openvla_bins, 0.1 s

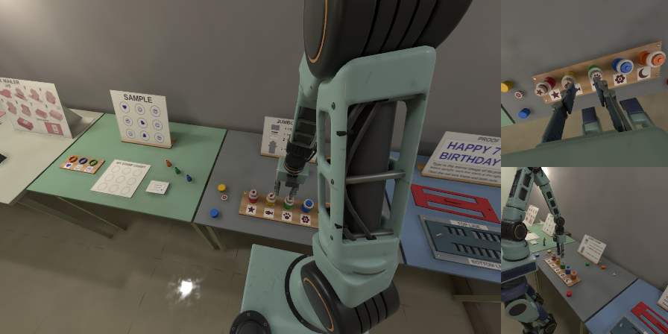R 138 100 715, 0 58 82, 98 15 -11, 44. Base. Camera 772, 0 -58 -81

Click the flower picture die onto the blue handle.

111 125 129 128 128 128 81 128 128 128
